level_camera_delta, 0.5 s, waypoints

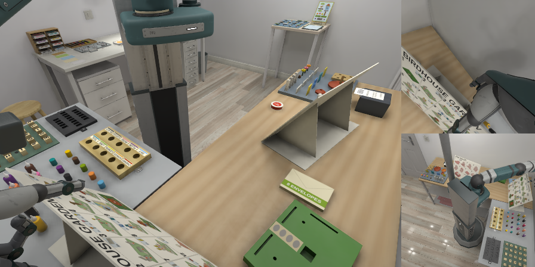R -204 272 147, 29 83 47, -39 55 -73, 72, tips 15 -12 123, 16 106 124, 6 44 76. Base. Camera 1357, -1 62 79, 100 2 0

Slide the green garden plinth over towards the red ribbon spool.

R521490505497492501490t500505501i500498500m500500497 B500500500
